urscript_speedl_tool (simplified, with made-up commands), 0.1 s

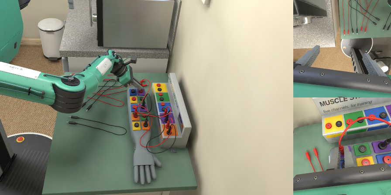R 45 830 998, 70 71 8, 11 1 -99, 11. L -270 519 1190, 0 100 0, -12 0 -99, 110. Camera 931, 6 67 74, 100 -10 0

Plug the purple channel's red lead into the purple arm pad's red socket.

right: speedl(in_tool([0.000, 0.000, 0.000, 0.00, 0.00, 0.00]), a=5)
right: rq_move(255)
left: speedl(in_tool([0.000, 0.000, 0.000, 0.00, 0.00, 0.00]), a=5)
left: rq_move(0)
